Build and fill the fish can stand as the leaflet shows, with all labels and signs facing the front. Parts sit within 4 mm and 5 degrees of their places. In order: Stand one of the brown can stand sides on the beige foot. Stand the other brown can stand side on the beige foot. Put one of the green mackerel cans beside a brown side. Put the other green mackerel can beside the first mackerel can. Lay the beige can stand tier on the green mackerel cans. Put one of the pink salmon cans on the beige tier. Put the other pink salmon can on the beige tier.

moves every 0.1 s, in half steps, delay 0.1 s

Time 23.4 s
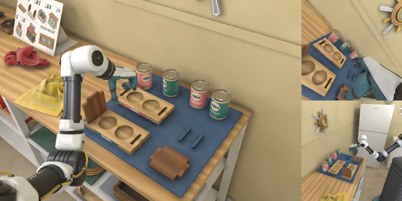C542 R478661426514598489560500580052t515501625i515593625m506544574r490540566l479539560e441666355

R568560442505500504500
R569560444503500505500
R569560444504500507500
R569560444506500506500
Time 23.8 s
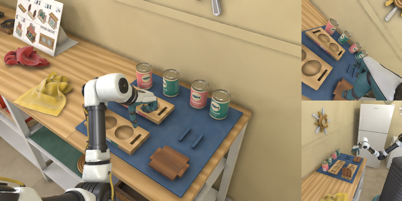C542 R493676414510599492560500580052t515501625i515593625m506544574r490540566l479539560e462675336

R568562442506500506500
R566560443504500507500
R566560443504500507500
R567560445506500506500
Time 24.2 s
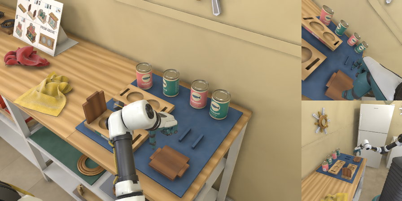C542 R508690402506600495560500580052t515501625i515593625m506544574r490540566l479539560e486670309

R565558446506500506500
R560556449504500507500
R544550464503500505500
R523538481
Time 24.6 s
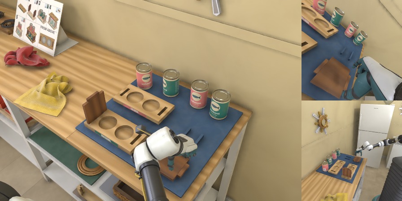C542 R522704390501600499560500580052t515501625i515593625m506544574r490540566l479539560e504648290

R509520492
hold
hold
hold
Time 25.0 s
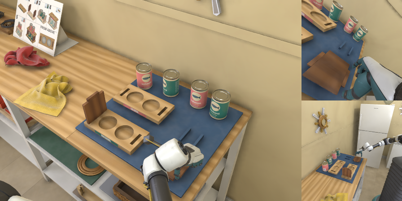C542 R526709388500600500560500580052t515501625i515593625m506544574r490540566l479539560e505647288

hold
R499498503
hold
R497498502
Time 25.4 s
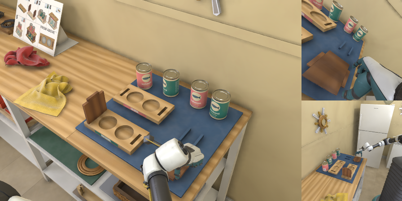C542 R526709388500600500560500580052t515501625i515593625m506544574r490540566l479539560e504648288

hold
hold
hold
R498510501
R497524502
